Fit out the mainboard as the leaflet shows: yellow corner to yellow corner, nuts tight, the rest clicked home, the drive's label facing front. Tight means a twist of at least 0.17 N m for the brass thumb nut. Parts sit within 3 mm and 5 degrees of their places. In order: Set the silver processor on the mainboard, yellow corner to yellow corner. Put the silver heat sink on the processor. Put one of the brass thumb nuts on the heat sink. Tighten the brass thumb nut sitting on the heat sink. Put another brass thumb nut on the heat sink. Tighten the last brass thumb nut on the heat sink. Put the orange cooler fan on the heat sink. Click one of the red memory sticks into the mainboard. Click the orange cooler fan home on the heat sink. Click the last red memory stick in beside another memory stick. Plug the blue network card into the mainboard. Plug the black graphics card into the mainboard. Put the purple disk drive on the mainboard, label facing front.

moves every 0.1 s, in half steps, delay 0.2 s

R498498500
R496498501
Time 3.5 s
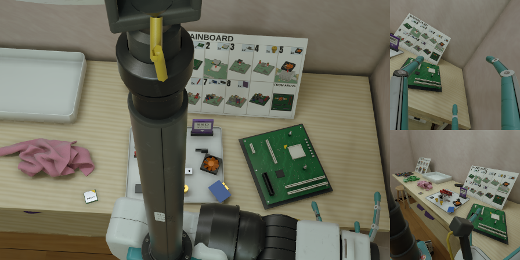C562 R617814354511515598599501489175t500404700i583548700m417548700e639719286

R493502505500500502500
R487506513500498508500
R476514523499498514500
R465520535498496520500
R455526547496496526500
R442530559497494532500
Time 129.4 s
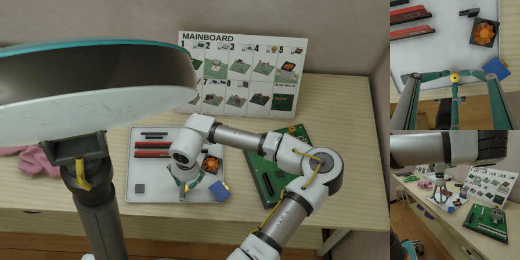C562 R504860388500600500577500436028t500480699i517510700m481511699e585765360

Rt500501500i495498500m503498501
Rt500499500i499500500m503498501
Rt500503499i496497498m503499499
Rt500510497i490494496m509496496
Rt500514496i484491494m514492494
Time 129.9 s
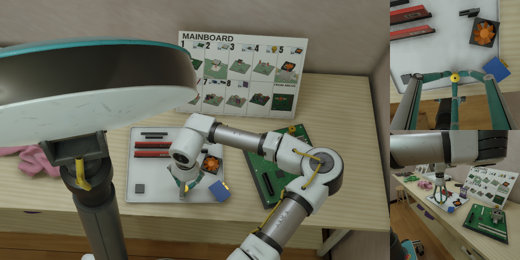C562 R504860388500600500577500436022t500482700i514508700m484508700e585765360

Rt500510497i487492495m512493496
Ri486491495
hold
Rm512494496
hold
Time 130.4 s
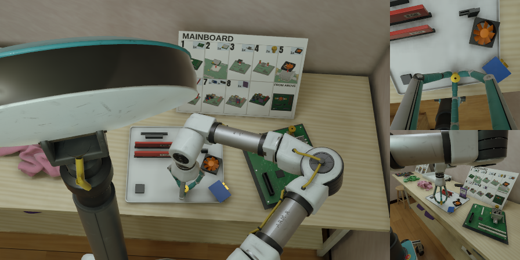C562 R504860388500600500577500436019t500485699i513509700m485508699e585765360

hold
R498490498
R502482498502498498500
R512468501506492499500
R526460502513484499500
R552452504521472497500
R576450507530460492500i486492495m512495496e570468417
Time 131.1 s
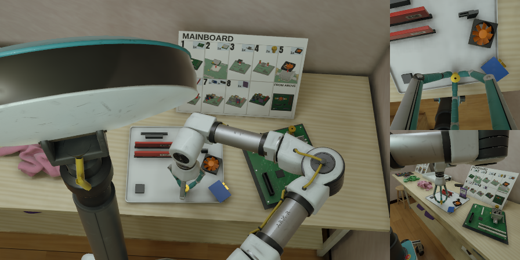C562 R504858388500600501577501437019t500485699i513509700m485508699e585764359

R603450509538446486500
R618456512539438480500t500510497i485491494m514494495
R630462513537432471500t500511496i483489493m516493494
R636468516533432464500t500508498i486492495m512495496
R639472519526432459500t500508497e565510367
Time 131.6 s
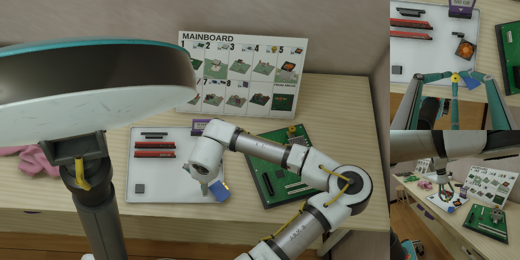C562 R520849391502598522592507462019t500485699i513509700m485509699e599758343

R639474521521432453500e556514369
R639478521511434451500e546518379
R640478523503434449500e538524388
R640480523495436452500t500510497i484491493m514494495e525526405
R640482525486436454500t500511497i482490493m516493495e520524418
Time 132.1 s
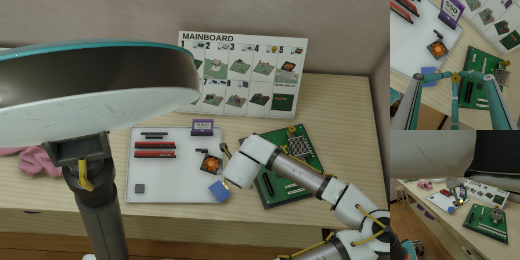C562 R549843397512590542598484508019t500486699i513509700m485509699e612760317

R636486526476438462500t500512496i481489492m517492494e514520440
R631486528466438470500e508512463
R625490528456442484500e501502494
R617494528449444497500e495492523
R606500528445448508500
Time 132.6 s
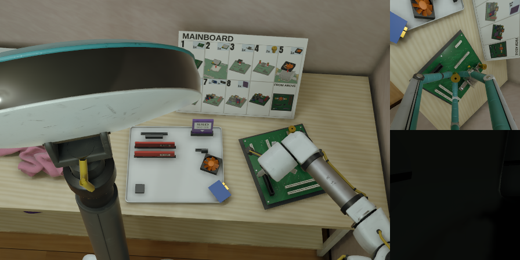C562 R577840402519590540577462551019t500486698i513509700m485509699e616764302

R596506528447452515500
R577512523455460517500m518493493
R558518517466468515500
R537518510479480510500
R519516506488488506500
